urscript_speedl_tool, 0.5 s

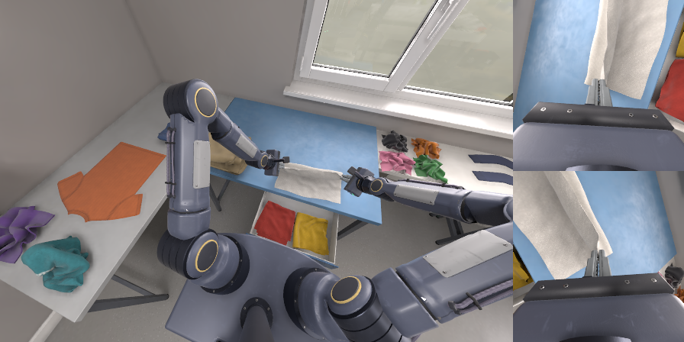R 404 674 414, -12 74 66, 55 -51 67, 2. L 121 674 482, 55 74 38, -9 51 -86, 2. Base. Camera 1555, 0 83 56, 100 0 0

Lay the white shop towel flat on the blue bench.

speedl(in_tool([-0.037, -0.077, 0.010, -0.12, -0.01, 0.02]), a=5) # right
rq_move(252) # right
speedl(in_tool([-0.018, 0.082, 0.016, 0.11, 0.02, 0.02]), a=5) # left
rq_move(255) # left
set_base([0.000, 0.000, 0.000])
